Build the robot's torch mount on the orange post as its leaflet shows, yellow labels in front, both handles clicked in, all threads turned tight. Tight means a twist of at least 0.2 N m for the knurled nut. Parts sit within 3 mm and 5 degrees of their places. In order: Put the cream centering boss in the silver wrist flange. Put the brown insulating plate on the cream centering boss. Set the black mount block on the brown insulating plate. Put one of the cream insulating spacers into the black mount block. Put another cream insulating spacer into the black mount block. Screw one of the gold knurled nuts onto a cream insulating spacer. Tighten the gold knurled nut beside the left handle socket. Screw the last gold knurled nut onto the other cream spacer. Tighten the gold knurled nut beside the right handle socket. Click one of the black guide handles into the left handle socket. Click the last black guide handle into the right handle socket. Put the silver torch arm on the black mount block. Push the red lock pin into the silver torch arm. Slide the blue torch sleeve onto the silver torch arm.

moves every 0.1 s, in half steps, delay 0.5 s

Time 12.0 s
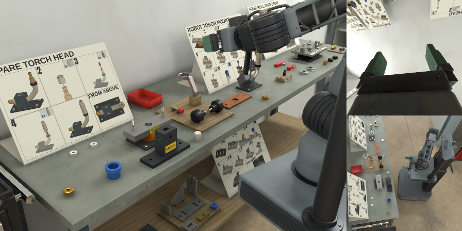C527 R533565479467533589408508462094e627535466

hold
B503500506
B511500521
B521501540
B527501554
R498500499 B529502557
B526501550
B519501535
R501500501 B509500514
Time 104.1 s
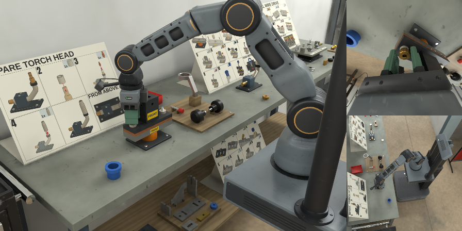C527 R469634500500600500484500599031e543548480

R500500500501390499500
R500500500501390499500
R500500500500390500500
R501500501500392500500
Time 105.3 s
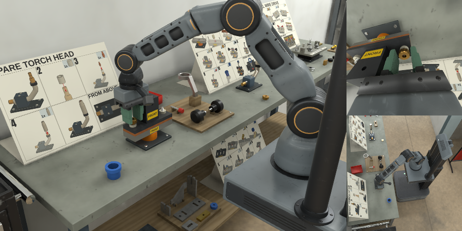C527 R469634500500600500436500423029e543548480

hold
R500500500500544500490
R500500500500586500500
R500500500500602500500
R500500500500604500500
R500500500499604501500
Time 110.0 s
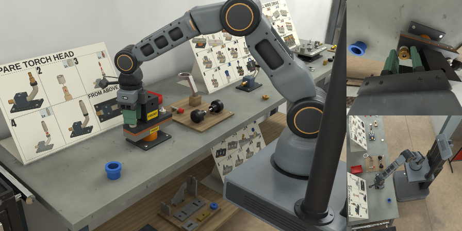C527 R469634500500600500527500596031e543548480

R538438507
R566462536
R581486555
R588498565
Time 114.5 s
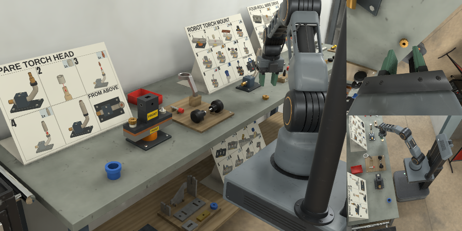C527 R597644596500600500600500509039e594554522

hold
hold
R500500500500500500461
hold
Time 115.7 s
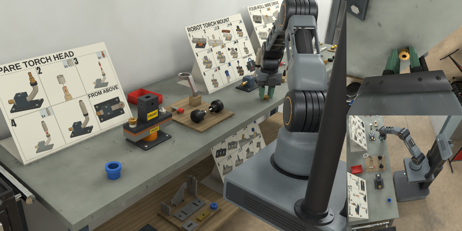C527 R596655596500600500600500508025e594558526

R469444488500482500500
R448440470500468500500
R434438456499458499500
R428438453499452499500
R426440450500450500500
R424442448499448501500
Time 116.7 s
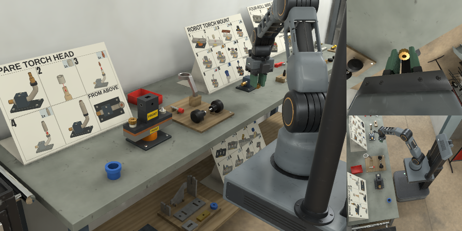C527 R581637587500600500591500542025e586545511

R411480441497440500500
R410488440499442499500
R409496438500442500500
R409498438499442501500
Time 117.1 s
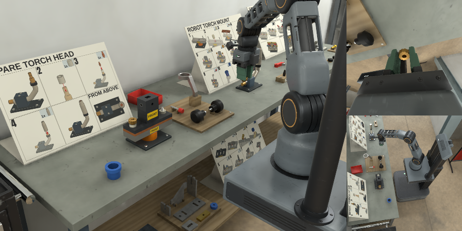C527 R566627576500600500571499570025e583540502

R410500440499442501500
R410500440499444501500
R409500438499444501500
R409500438500444500500
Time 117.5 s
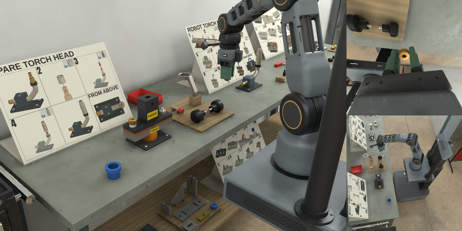C527 R545622562501600500530500595025e577536492

R407500440500446500500
R409502438499448501500
R409502438499450501500
R410502440499450501500
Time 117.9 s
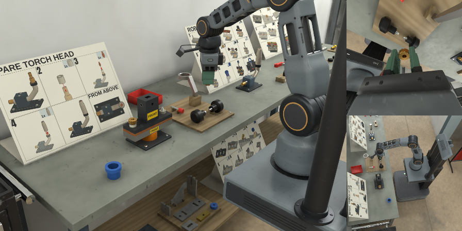C527 R526622549501600500488500599025e573536488

R420510447500454500500
R437520458500460500500
R462528476499474501500
R483532491499486501500
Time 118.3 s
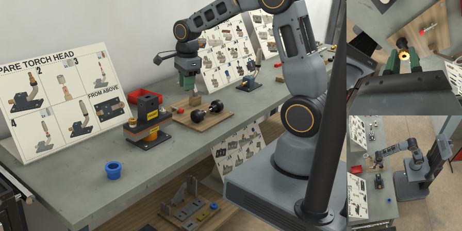C527 R507622535501600500451500587025e565538486

R496520499
R500506500500498500500
hold
hold
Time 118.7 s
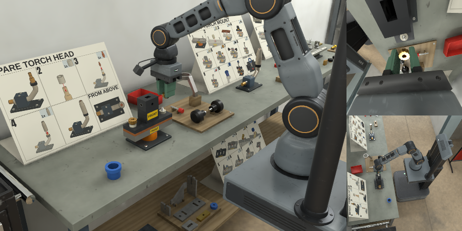C527 R492625525501600500426501567025e558541486

hold
R500500500
hold
hold
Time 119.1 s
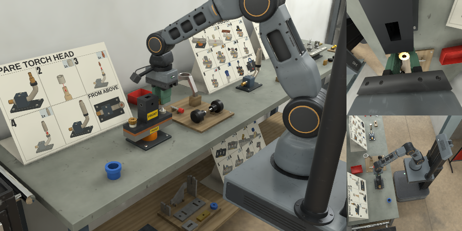C527 R491629524501600500423501564025e557541487

R500502500
R500506500
R501510499500502500500
R501510499
R501510499
R500510500
R500510500
R501510501
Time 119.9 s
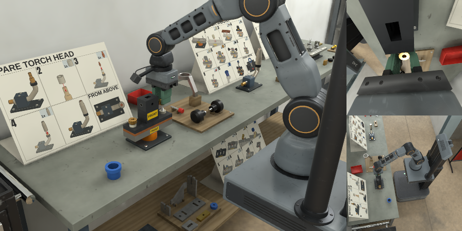C527 R491629524501600500423501564025e556541487

R501510501
R500510500
hold
hold
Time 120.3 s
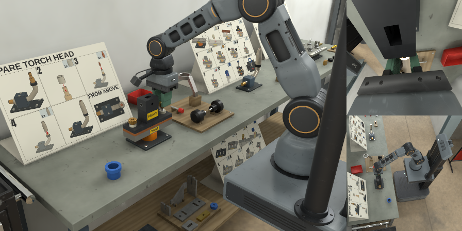C527 R491631524501600500424501565025e556542487

R501506499500544500500
R501506499500586500500
R501506499500604500500
R501504499499608501500
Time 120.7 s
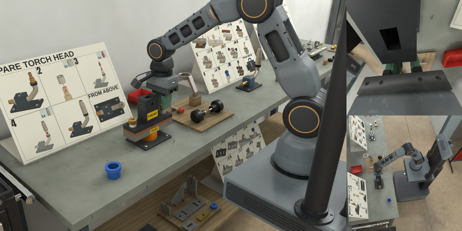C527 R491633524501600500424501565025e555542487

R501504499499608501500
R501504499500608500500
R501504499499608499500
R501504499497606500500
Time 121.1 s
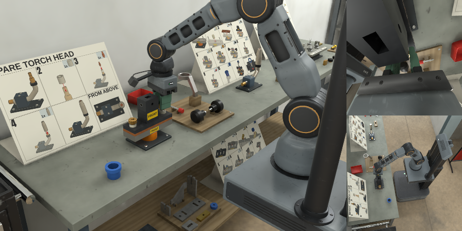C527 R491633524500600500447500585024e555542487

R500504497499606501500
R500504497500608500500
R500504497499608501500
R500504497499608501500
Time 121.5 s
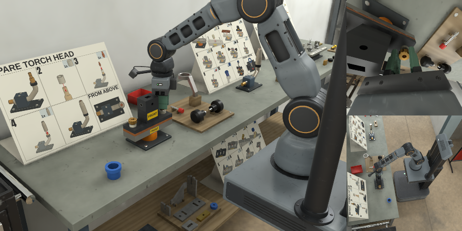C527 R491633524500600500522500598023e555542487

R500504497497608500500
R500504497499606501500
R500504497499606501500
R500504497499608501500
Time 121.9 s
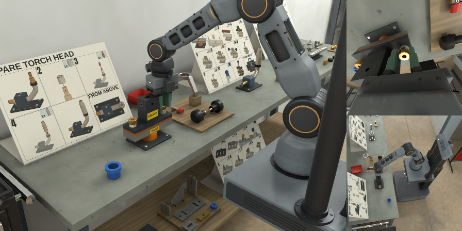C527 R491634524500600500589500546023e555542487

R500504497499608501500
R500504497500602500500
R500504497500578500500
R499504499499552501500
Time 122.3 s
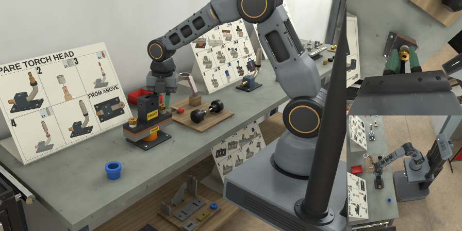C527 R492634524500600500598500480023e555542487

R499504499499540501500
R499504499500538500500
R499504499500536500500
R499504499500540500500
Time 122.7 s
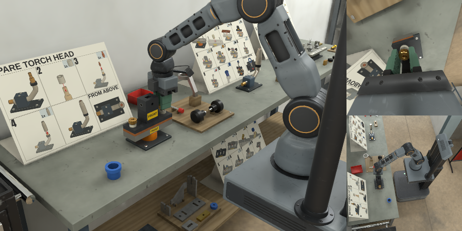C527 R492634524500600500550500414023e555542487

R499504499500564500500
R499504499499584501510
R499504499499562501507
R499504499500518500500
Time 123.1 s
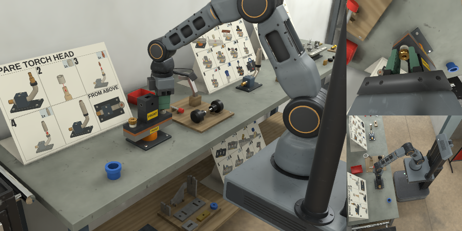C527 R492634524500600500523500403023e555542487

R499504499500458500500
R500500500500412500500
R500500500500392500500
R500498500500388500500
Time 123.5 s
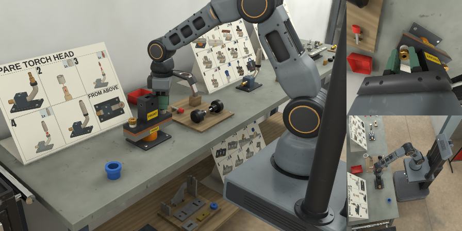C527 R492634524500600500482500402023e555542487

R500498500500388500500
R500500500500388500500
R500500500500388500500
R500500500500392500500
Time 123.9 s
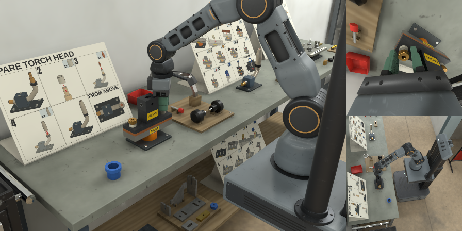C527 R491634524500600500504500400030e555542488

R501500501500418500500
R500500500500446500500
R500500500501460499500
R500500500501462499500
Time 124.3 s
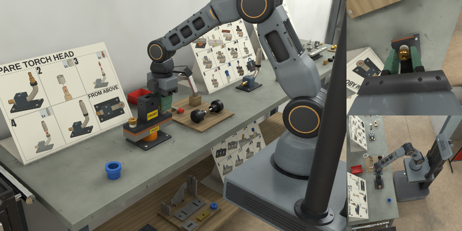C527 R491634524500600499582500443030e555542488

R500500500500462500500
R500500500500458500500
R500500500500434500500
R500500500500406500500
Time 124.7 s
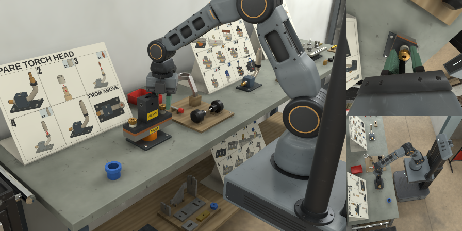C527 R491634524500600499600500494030e555542488

R500500500500390500500
R500498500500388500500
R500498500500388500500
R500500500500388500500
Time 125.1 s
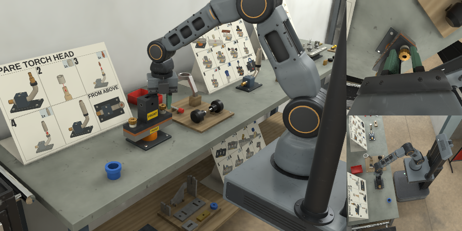C527 R491634524500600500598500520030e555542488

R500500500500388500500
R500500500501388499500
R501500501501386499500
R500500500500386500500
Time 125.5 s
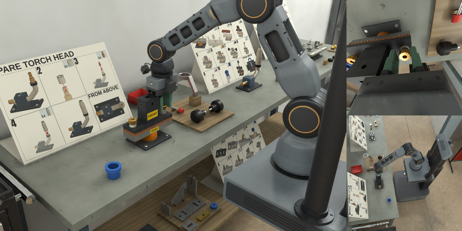C527 R491634524500600500550500587030e555542487

R500500500500388500500
R500500500500388500500
R500500500500388500500
R500500500500388500500
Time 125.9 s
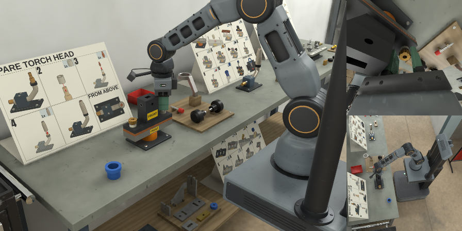C527 R491634524500600500480500598030e555542487

R500498500500388500500
R500498500500388500500
R500500500500388500500
R500500500500394500487
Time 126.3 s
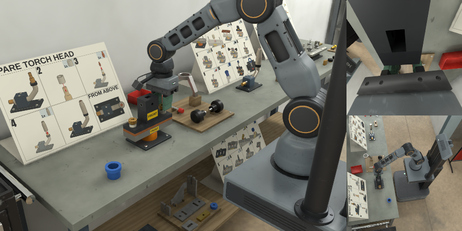C527 R491634524500600500414500551030e555542487

R500500500500432500500
hold
R500500500501496501500
R500500500
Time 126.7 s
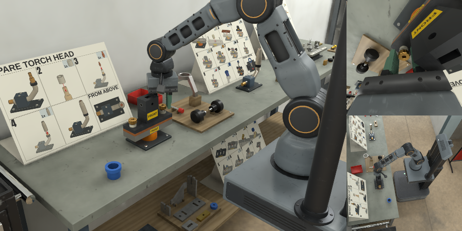C527 R491634524500600499404500472030e555542488

hold
hold
R499500499500500500492
hold
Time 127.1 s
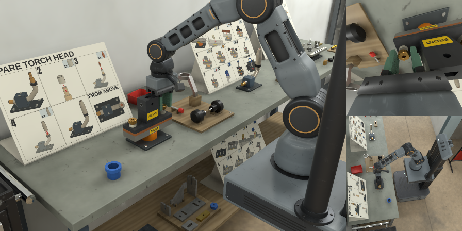C527 R492634524501600499430500429027e555542488

hold
R499500499500546500500
R499500499500594500500
R499500499499612501500
R500500500499614501500
R500500500499614501500
R500500500500614500500
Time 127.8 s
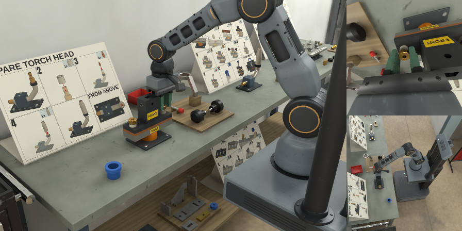C527 R492634524500600500430500428025e555542487

R500500500500612500500
R500500500499612501500
R500500500499612501500
R501500499500614500500
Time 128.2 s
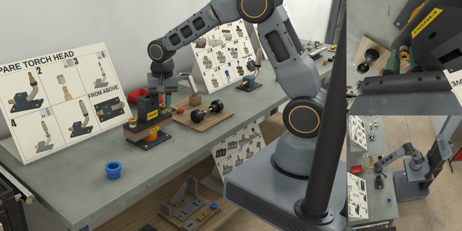C527 R492634524500600500400500504025e555542487

R501500499500614500500
R501500499500612500500
R501500499500612500500
R501500499499612501500
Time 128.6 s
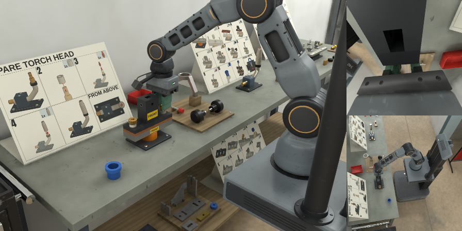C527 R491634524500600500428500569025e555542487

R501500499499612501500
R500500497500612500500
R500500497499614499500
R500500497497614500500
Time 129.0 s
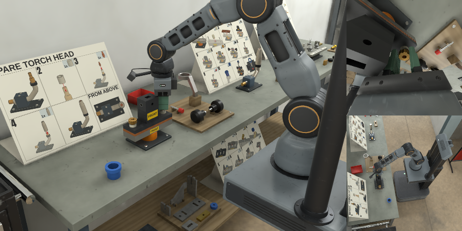C527 R491634524500600500503500600025e555542487

R500500497499612501500
R500500497500612500500
R500500497500612500500
R500500500500612500500
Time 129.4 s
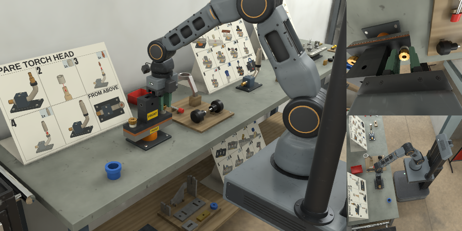C527 R491634524500600500582500558025e555542488

R500500500499614501504
R500500500499614501500
R501500499500612500500
R501500499500612500500
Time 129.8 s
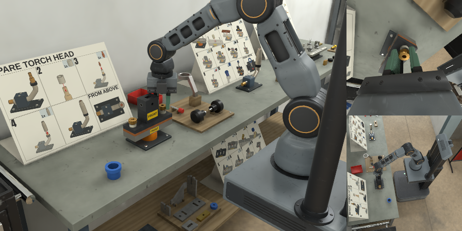C527 R492634524500600500599500489024e555542488

R501500499500612500500
R501500499500606500510
R501500499500568500507
R500500500500518500500
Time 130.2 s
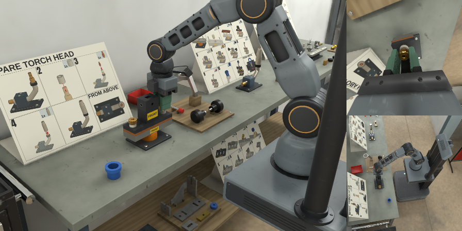C527 R491634524500600499559499419024e555543488

R500500500500458500500
R500500500500412500500
R500500500500390500500
R500500500500388500500
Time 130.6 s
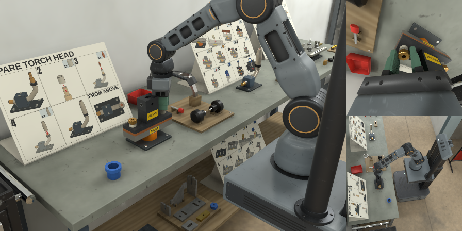C527 R491634524500600499476499403034e555542488

R500500500500388500500
R500500500500386500500
R500500500500386500500
R500498500500388500500
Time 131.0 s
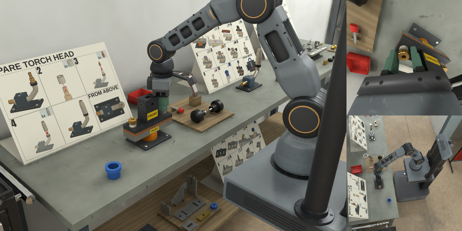C527 R491634524500600499503499400031e555542488

R501498501500388500500
R501500501500388500500
R500500500500388500500
R500500500500388500500
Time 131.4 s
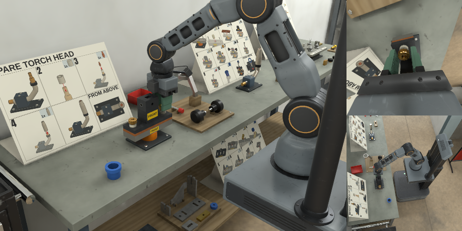C527 R491634524500600499583499444031e555543488

R500500500500388500500
R500500500500388500500
R500500500500386500500
R500500500500386500500
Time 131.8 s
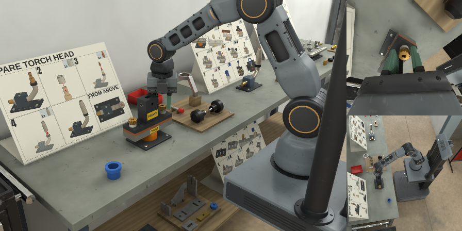C527 R492634524500600500598500522031e555542488

R500500500500388500500
R500500500500388500500
R500498500500388500500
R500498500501388501500
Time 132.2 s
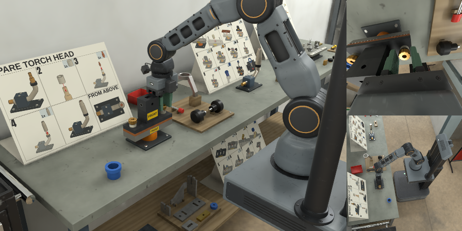C527 R492634524500600499550501587031e555542488

R500500500501388501500
R500500500501388499500
R500500500501388499500
R500500500500386500500
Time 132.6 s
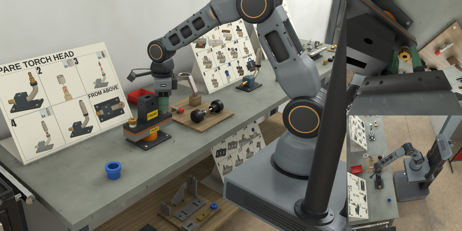C527 R491634524500600499480501598031e555542488

R500500500500386500500
R500500500500388500500
R500500500500388500500
R501498501500396500486
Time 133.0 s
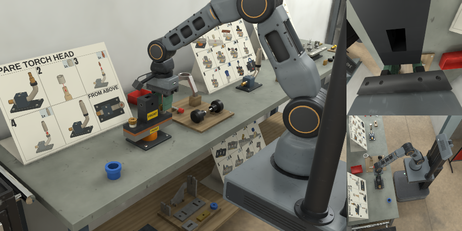C527 R491634524500600500409501542031e555542487

R501498501500434500500
R500500500500474500500
hold
hold
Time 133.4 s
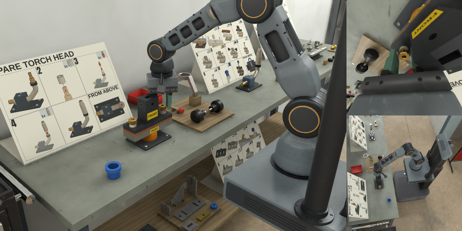C527 R491634524500600500404500471031e555542487

hold
hold
hold
R499500499500546500504
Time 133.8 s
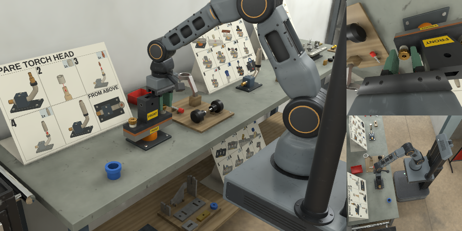C527 R492634524500600500430500429031e555542487

R499500499500592500500
R499500499500612500500
R500500500500614500500
R500500500500614500500
R500500500500614500500
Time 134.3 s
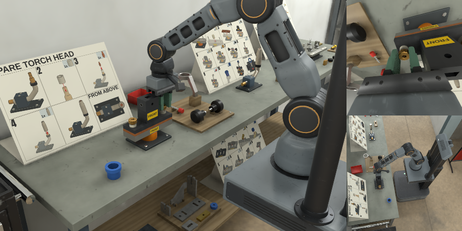C527 R492634524500600500430500428024e555542488

R500500500500612500500
R500500500500612500500
R500500500500612500500
R501500499500614500500
